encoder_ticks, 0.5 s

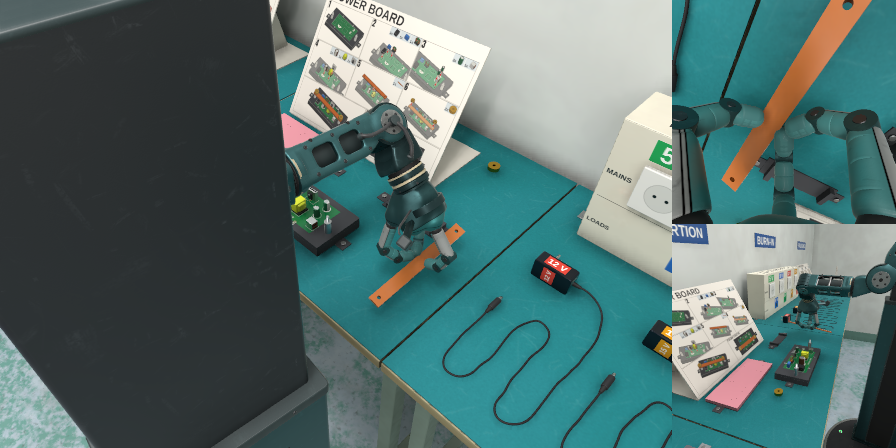R joints 88 20 69 -46 -86 -93, -2 -422 42, -10 -1 -99, 99 12 -10, 13, tips 0 -30 136, 9 5 133, -3 2 134. Torso joints 828. Base. Camera -426 51 754, 57 -41 -71, -60 -80 -2
3054,2276,2835,1526,1072,989,13,0,-30,136,9,5,133,-3,2,134,828,0,0,2048

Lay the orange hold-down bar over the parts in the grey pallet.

2960,2109,3177,1495,1128,851,0,0,-25,134,6,4,131,1,-1,130,828,0,0,2048
